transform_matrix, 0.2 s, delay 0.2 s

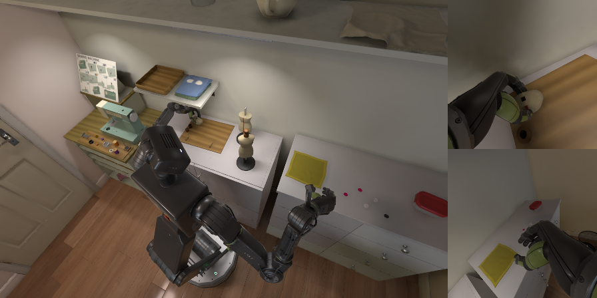R 404 -459 339, 70 42 -58, 51 -86 -1, 27, tips 15 26 124, 21 68 126, 4 68 125, -12 68 121, -28 71 110. L 571 496 49, 8 -36 -93, -98 -20 -1, 41, tips 15 -16 124, 24 -71 125, 6 -73 125, -10 -40 60, -21 -40 54. Base. Camera -101 -452 1147, 42 44 -80, 65 -76 -7
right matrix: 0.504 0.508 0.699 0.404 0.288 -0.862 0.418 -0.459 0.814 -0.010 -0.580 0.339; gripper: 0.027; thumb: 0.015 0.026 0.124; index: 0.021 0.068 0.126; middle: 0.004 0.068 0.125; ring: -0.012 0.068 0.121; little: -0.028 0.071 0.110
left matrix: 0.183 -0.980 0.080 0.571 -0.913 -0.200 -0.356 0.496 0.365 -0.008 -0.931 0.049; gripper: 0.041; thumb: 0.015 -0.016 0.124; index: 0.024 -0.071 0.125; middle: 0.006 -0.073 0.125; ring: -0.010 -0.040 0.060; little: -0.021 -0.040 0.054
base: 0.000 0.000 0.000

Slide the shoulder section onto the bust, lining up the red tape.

right matrix: 0.504 0.508 0.699 0.403 0.287 -0.862 0.419 -0.459 0.815 -0.011 -0.579 0.339; index: 0.021 0.069 0.126
left matrix: 0.133 -0.961 0.244 0.580 -0.953 -0.191 -0.233 0.483 0.271 -0.202 -0.941 0.076; gripper: 0.027; thumb: 0.016 -0.039 0.119; index: 0.023 -0.060 0.123; middle: 0.006 -0.061 0.121; ring: -0.010 -0.042 0.057; little: -0.021 -0.041 0.052
